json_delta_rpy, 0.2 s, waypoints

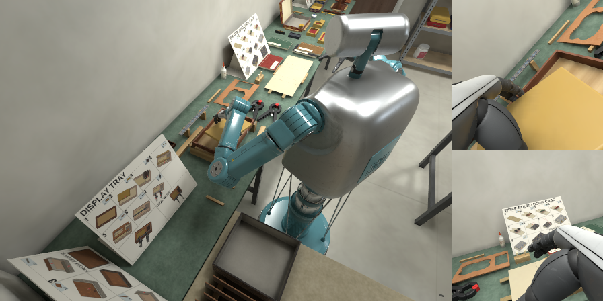R 407 -440 254, 21 78 -58, 98 -18 12, 96, tips 15 -12 123, 21 106 124, 4 106 125. L 410 234 155, -7 -10 -99, -98 -17 8, 96, tips 16 24 117, 22 -115 119, 4 -115 122. Base. Camera -280 758 1011, 52 -38 -76, -59 -81 1

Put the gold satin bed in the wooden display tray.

{"right": {"position": {"x": -0.2, "y": 0.1, "z": -0.4}, "thumb": {"thumb_x": -0.1, "thumb_y": 0.1, "thumb_z": 0.0}, "index": {"index_x": 0.0, "index_y": -0.1, "index_z": 0.0}, "middle": {"middle_x": 0.0, "middle_y": -0.1, "middle_z": 0.0}}, "left": {"position": {"x": 23.2, "y": 7.8, "z": -18.4}, "rotation": {"roll": -0.2, "pitch": -3.0, "yaw": 8.0}, "thumb": {"thumb_x": -2.5, "thumb_y": -3.7, "thumb_z": 0.9}, "index": {"index_x": -0.2, "index_y": 12.8, "index_z": 4.5}, "middle": {"middle_x": 0.1, "middle_y": 12.8, "middle_z": 2.7}}, "base": {"forward": 0.0, "left": 0.1, "turn_left": 0.0}}
